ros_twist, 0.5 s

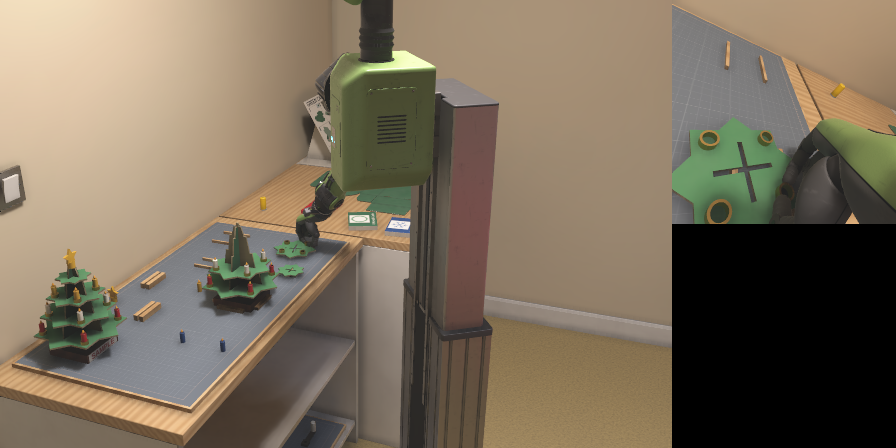R 68 -686 21, 0 0 -100, 39 -92 0, 4, tips 18 32 107, 18 60 108, 7 44 66, -10 41 58. Base. Camera 434 1362 949, -20 -90 -38, -98 22 -1

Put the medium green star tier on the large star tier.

twist: {linear: {x: -0.002, y: 0.001, z: 0.061}, angular: {x: 0.04, y: 0.04, z: -0.07}}
gripper: {position: 0.000}
thumb: {thumb_x: 0.000, thumb_y: 0.000, thumb_z: -0.002}
index: {index_x: 0.000, index_y: -0.001, index_z: -0.003}
middle: {middle_x: 0.000, middle_y: 0.000, middle_z: -0.005}
ring: {ring_x: 0.000, ring_y: 0.003, ring_z: -0.004}
cmd_vel: {linear: {x: 0.000, y: 0.000}, angular: {z: 0.000}}
